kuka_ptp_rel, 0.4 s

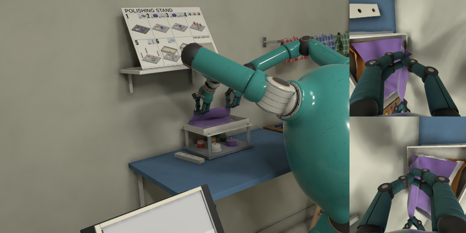R joints 134 46 -106 97 70 -59 -91, 644 -48 228, 68 1 -74, -74 -1 -68, 0, tips 0 5 143, 12 15 146, -12 12 145. L joints 135 60 -113 104 -112 53 84, 646 143 227, 68 0 -74, 74 -2 68, 0, tips 0 -4 143, 12 -17 146, -12 -16 146. Torso joints 425. Base. Camera -725 1092 558, 84 -50 -21, -52 -85 -7

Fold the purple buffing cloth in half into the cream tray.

R: PTP_REL {A1 -0.42, A2 -0.54, A3 0.10, A4 -1.79, A5 8.23, A6 -0.09, A7 -4.90}
L: PTP_REL {A1 0.36, A2 -0.88, A3 -0.85, A4 -2.48, A5 10.52, A6 0.04, A7 -7.31}
